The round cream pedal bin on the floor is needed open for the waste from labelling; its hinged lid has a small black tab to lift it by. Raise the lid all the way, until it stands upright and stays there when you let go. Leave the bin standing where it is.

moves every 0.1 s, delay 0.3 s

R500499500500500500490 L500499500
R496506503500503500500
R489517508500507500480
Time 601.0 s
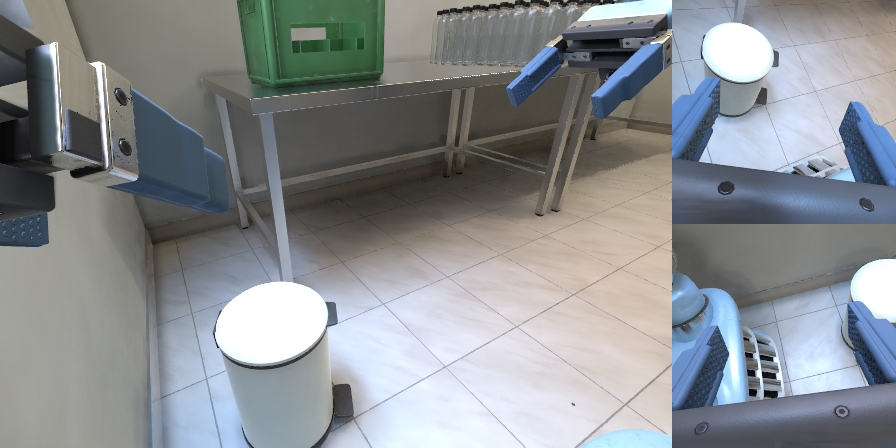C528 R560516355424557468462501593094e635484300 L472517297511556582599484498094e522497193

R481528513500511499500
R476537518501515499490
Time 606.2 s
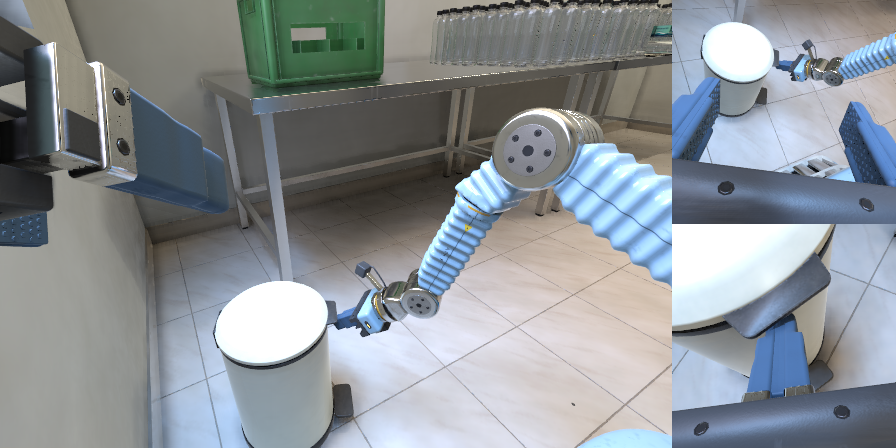C528 R495638398428562533542500591000e567528359 L472517297511556582599484498094e522497193

R486448498501501502500
R482449498
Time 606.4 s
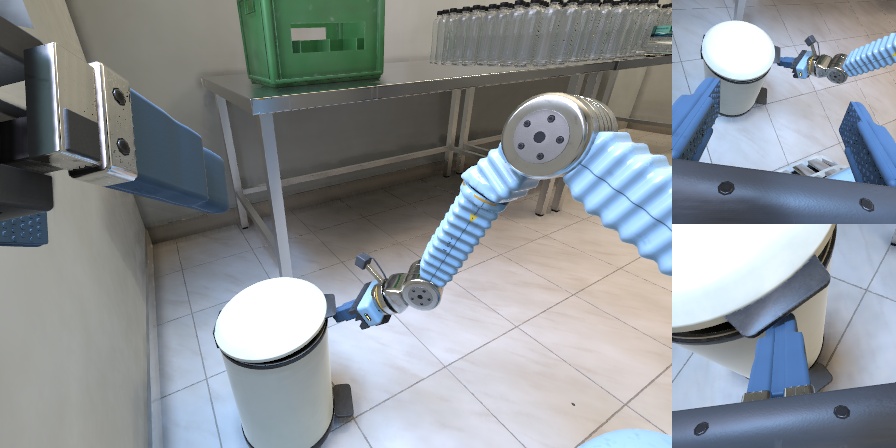C528 R495630398428561534542500591000e569522356 L472517297511556582599484498094e522497193

R478451498500501502500
R475452498501501502500e499481480
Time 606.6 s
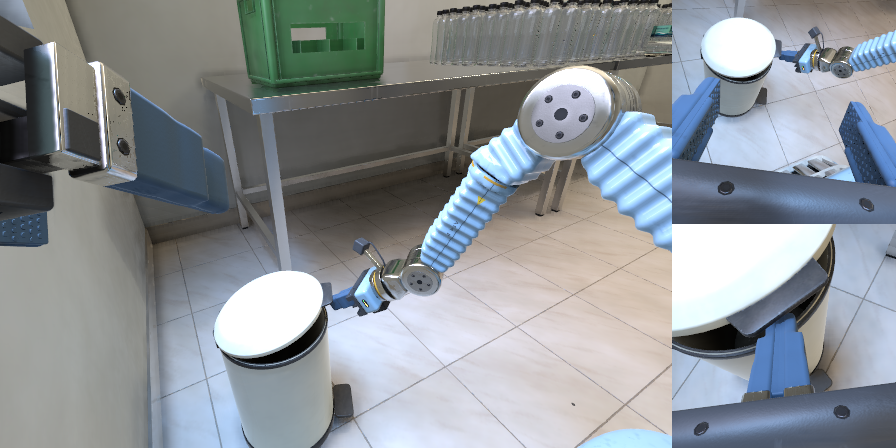C528 R493620398428560535543499590000e571515352 L472517297511556582599484498094e522497193

R471454497501500502500e492484478
R468456496501500502500
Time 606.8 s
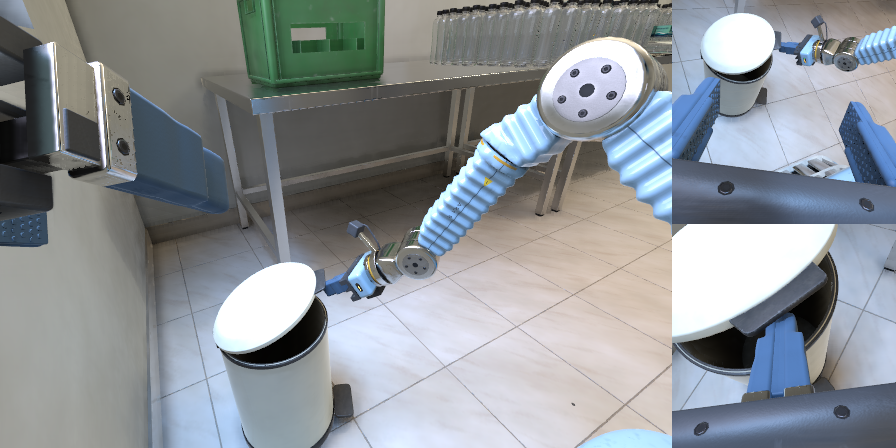C528 R489610398428559535543500590000e572510349 L472517297511556582599484498094e522497193

R465460496501501502500
R463463496501501502500e486497486
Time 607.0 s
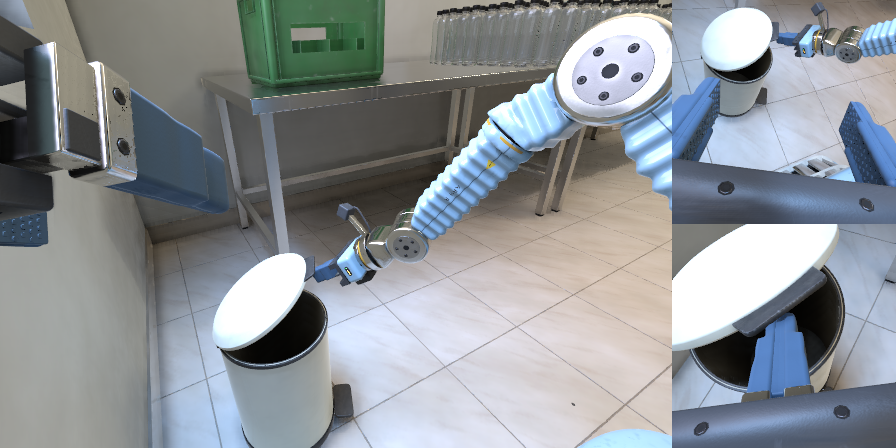C528 R483600397427558536544500590000e571507344 L472517297511556582599484498094e522497193

R460467496501501502500e482502488
R457470496501501502500e481507492
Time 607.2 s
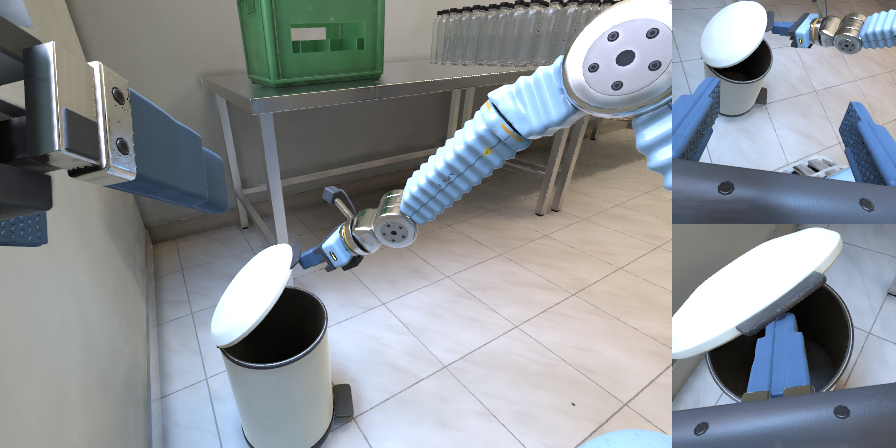C528 R476592397426557536544500590000e569505341 L472517297511556582599484498094e522497193

R454474496501501502500
R453477495501500502500
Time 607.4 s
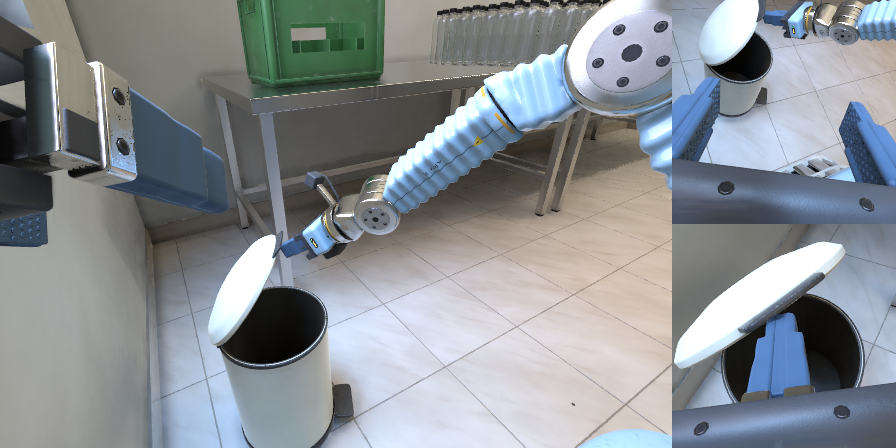C528 R468585396426556537545500589000e565505338 L471517297511556582599484498094e522497193

R455482495501500502500
R457486496501501502500
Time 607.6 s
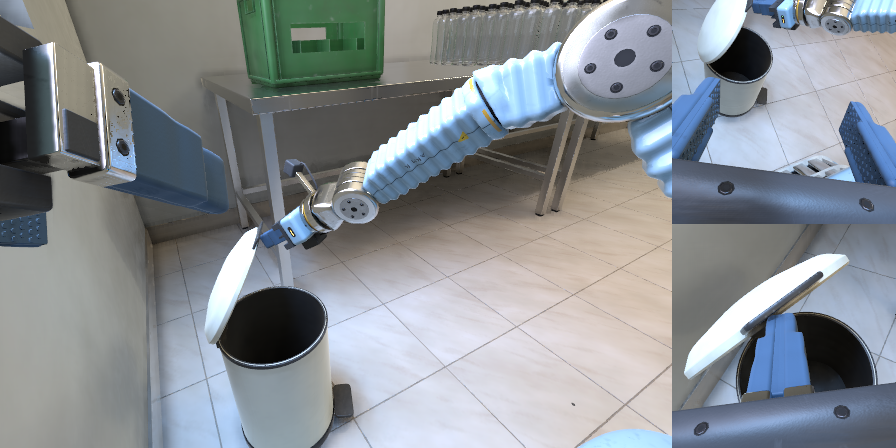C528 R459579395426555538546500589000e561508338 L471517297511556582599484498094e522497193

R461491497501501502500
R465495497501500502500
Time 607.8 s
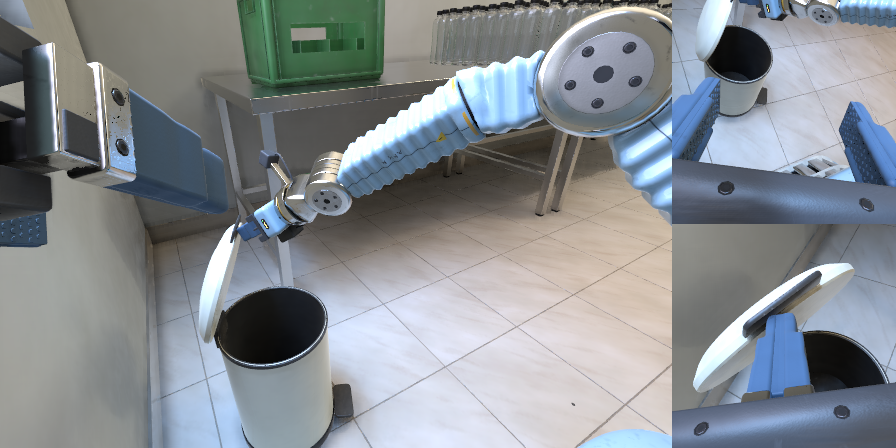C528 R449575394425554538546500589000e556512338 L471517297511556582599484498094e522497193

R472497498501500502500
R478498499
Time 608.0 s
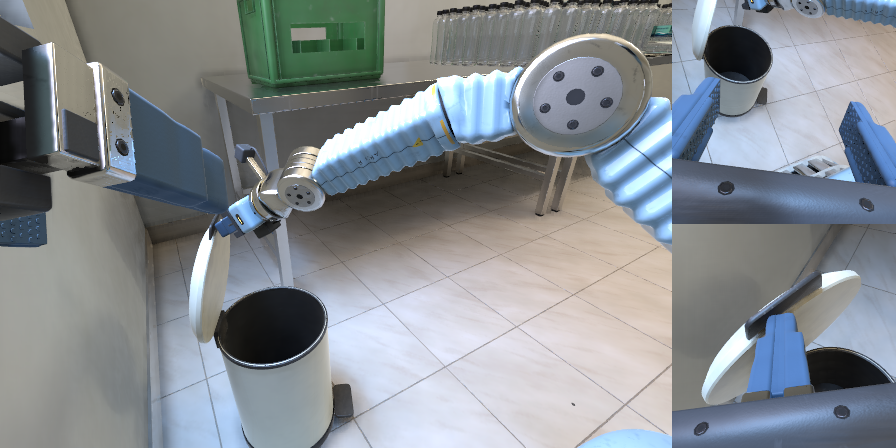C528 R440573393425554539547500589000e551517338 L471517297511556582599484498094e522497193

R485499499
R490500499
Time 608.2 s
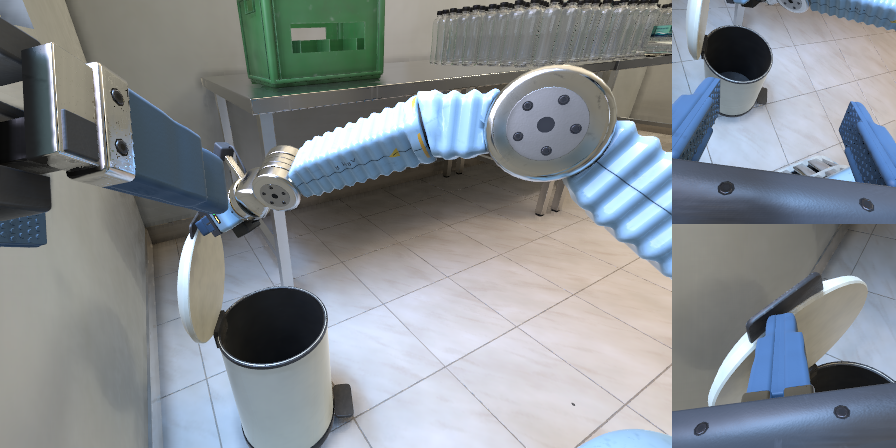C528 R433572393425553539546500589000e547523338 L471517297511556582599484498094e522497193

hold
R499498500
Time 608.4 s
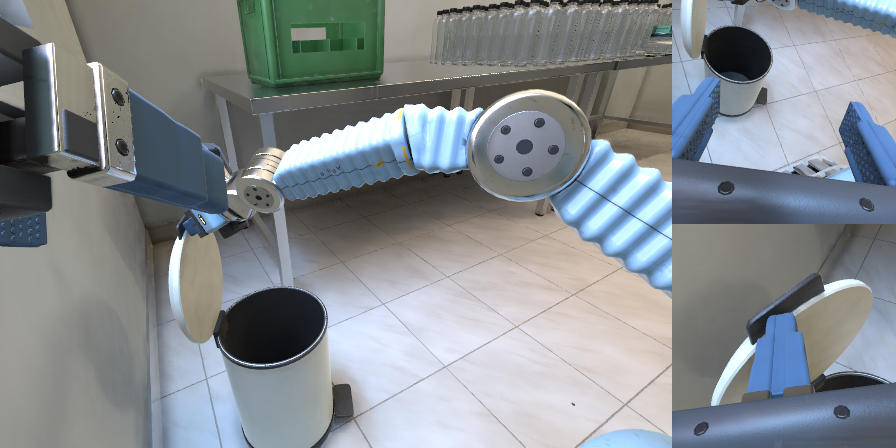C528 R428572393425552540547500588000e544527338 L471517297511556582599484498094e522497193

hold
hold
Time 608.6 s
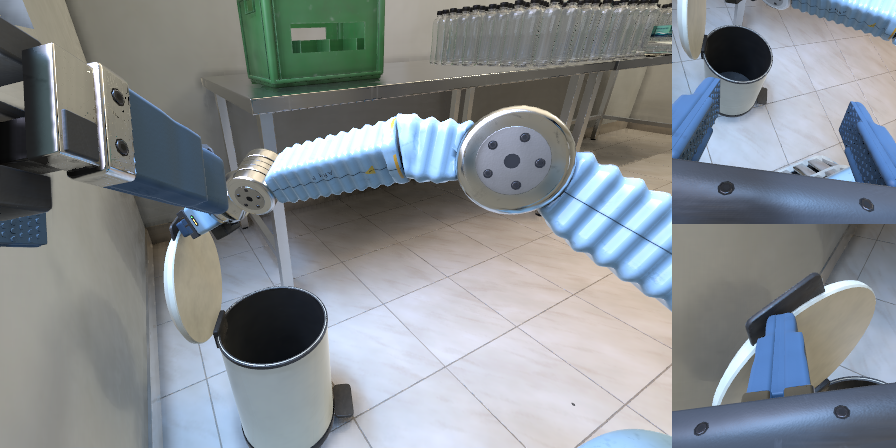C528 R427573393425552540547500588000e543528338 L471517297511556582599484498094e522497193

R510492495
R521485490500500501540
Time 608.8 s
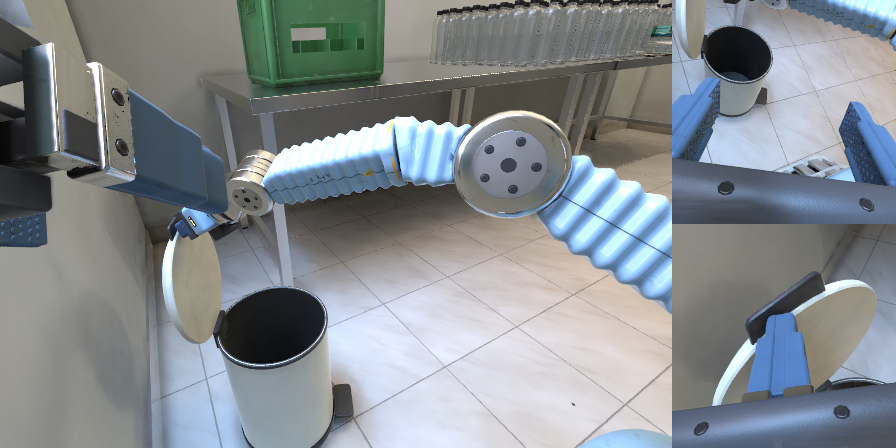C528 R426572393424552540547500588000e543528338 L471517297511556582599484498094e522497193

R532477486501500500540
R538475484500500500540
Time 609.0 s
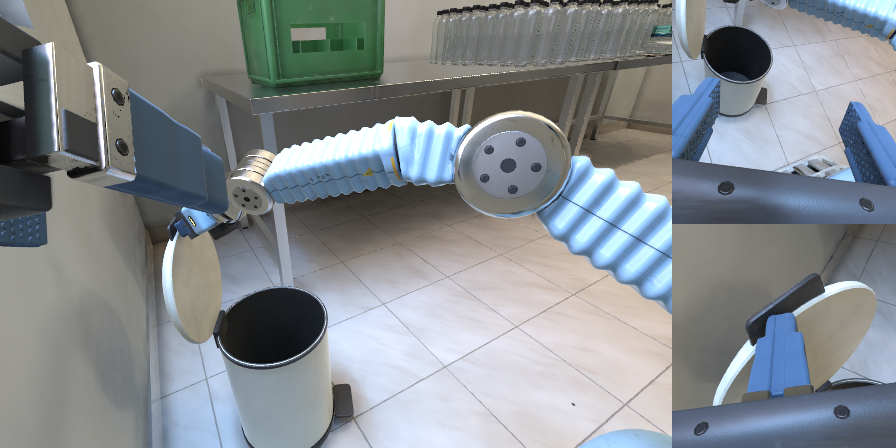C528 R427572393424552540547500588000e544526337 L471517297511556582599484498094e522497193

R541472483500500500540
R540474483500500499540
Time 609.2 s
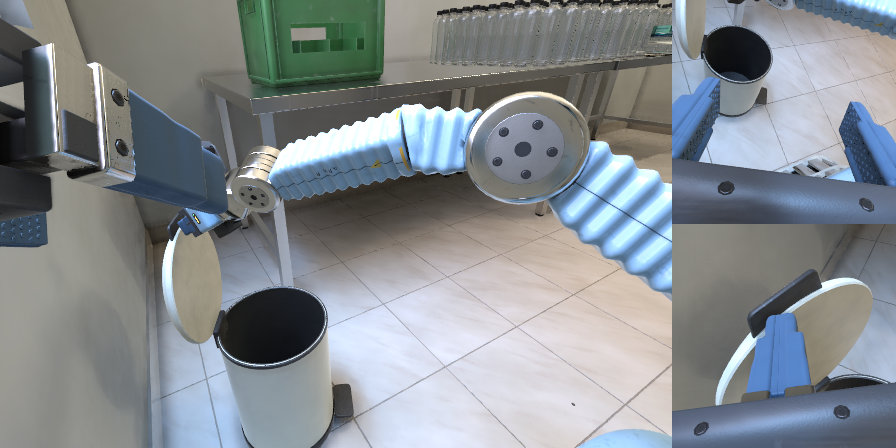C528 R432569390424551540547500588012e549517334 L472517297511556582599484497094e522497193

R539474483500500499540
R536476484500500499532
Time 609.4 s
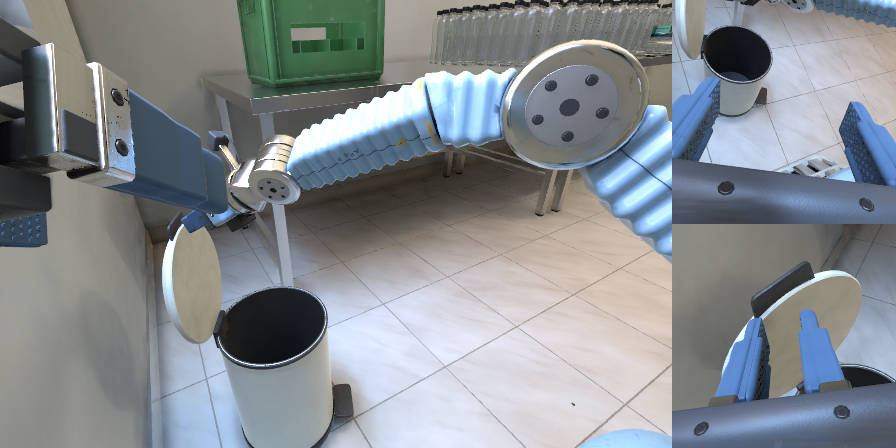C528 R440563387424551540547500588041e556507330 L472517297511556582599484497094e522497193

R529481488
R521487491
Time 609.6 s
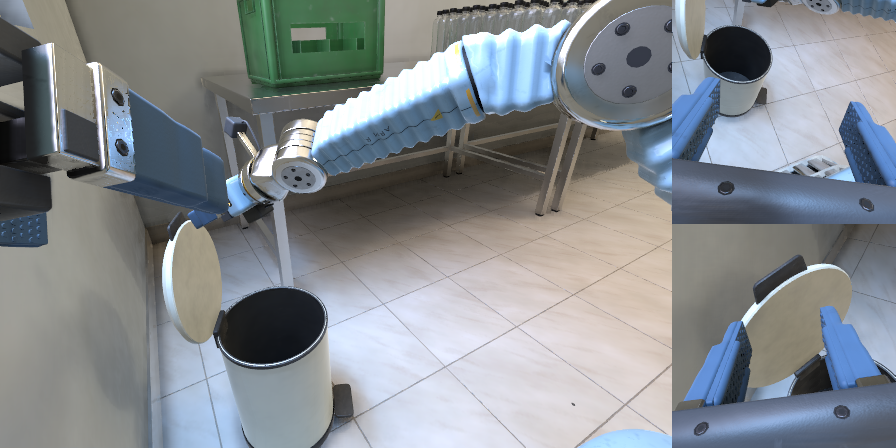C528 R448558383424551540547500588070e562499326 L471517297511556582599484497094e522497193

R511493495
hold
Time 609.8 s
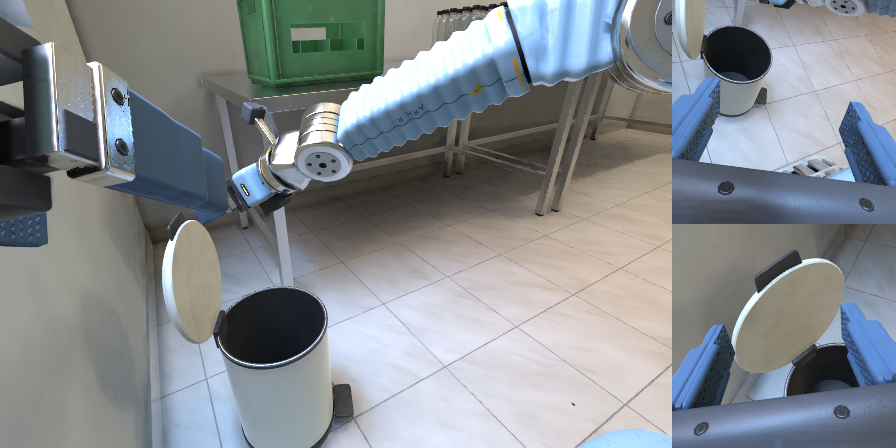C528 R455554381424551541547500588094e568494323 L472517297511556582599484497094e522497193

hold
hold
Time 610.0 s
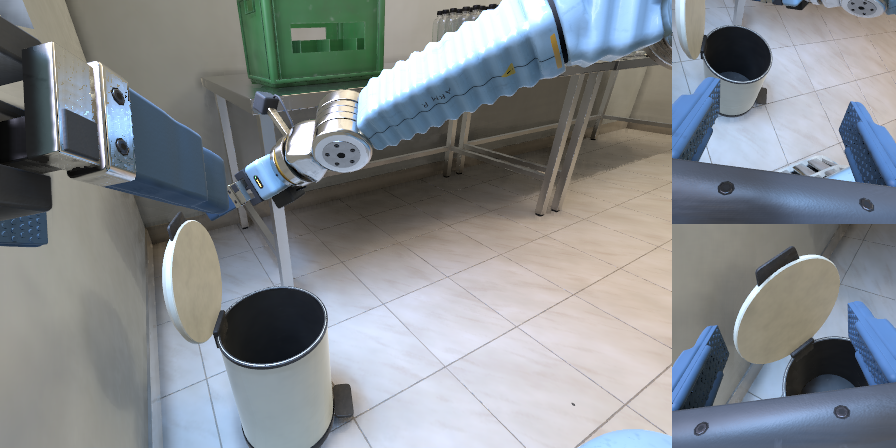C528 R459552379424551540547500588094e571493322 L472517297511556582599484497094e522497193

hold
hold
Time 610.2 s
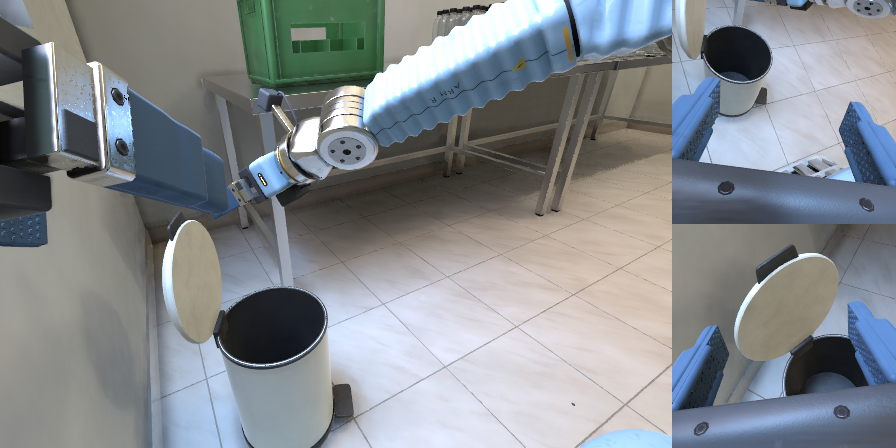C528 R459551379424551540547499588094e571493322 L471517297511556582599484497094e522497193

hold
hold
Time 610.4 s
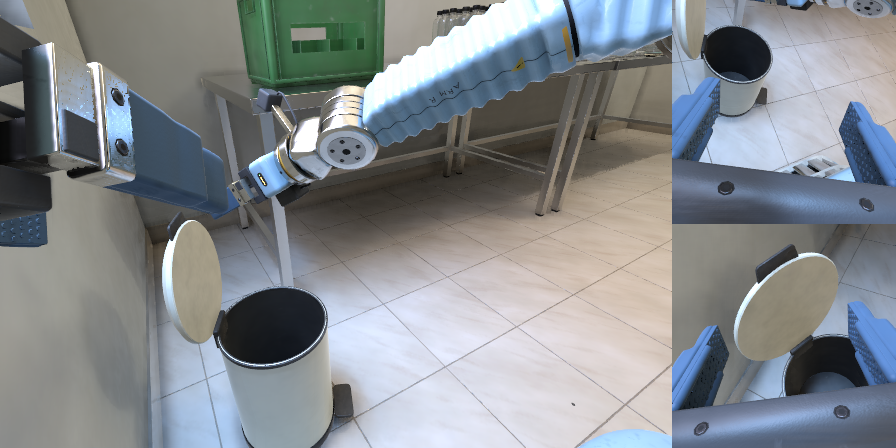C528 R459551379424552540547499588094e571493322 L471517297511556582599484498094e522497193

hold
hold
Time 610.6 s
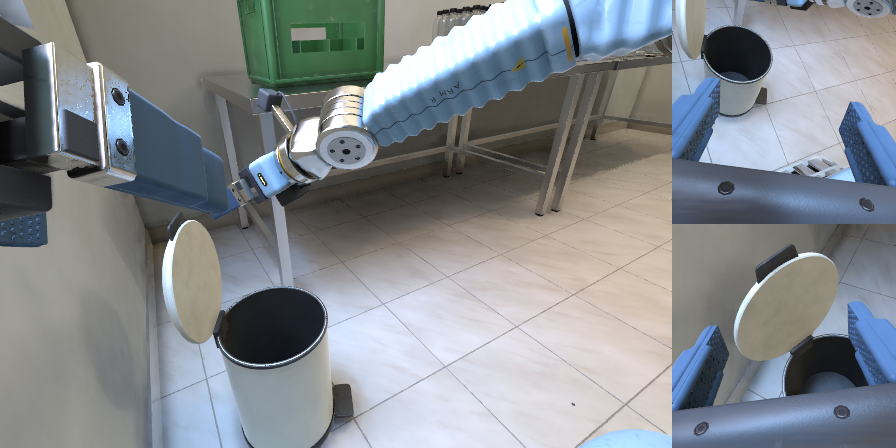C528 R459551379424552540547499588094e571493322 L471517297511556582599484498094e522497193

hold
hold
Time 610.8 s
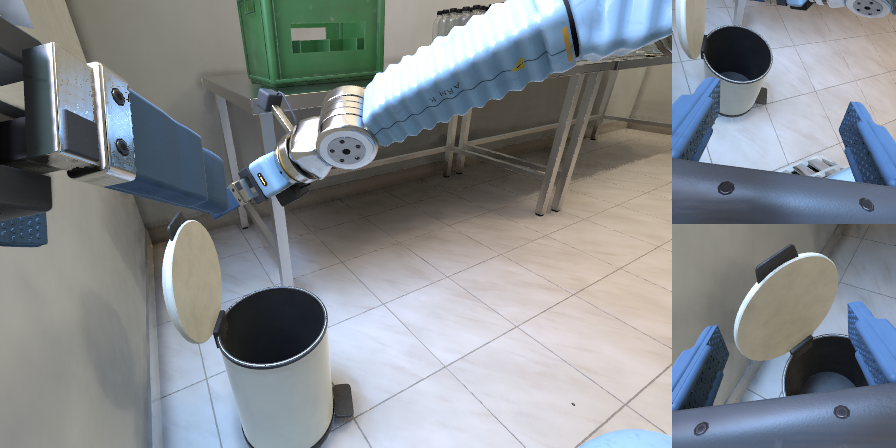C528 R459551379424552540547499588094e571493322 L471517297511556582599484498094e522497193

done
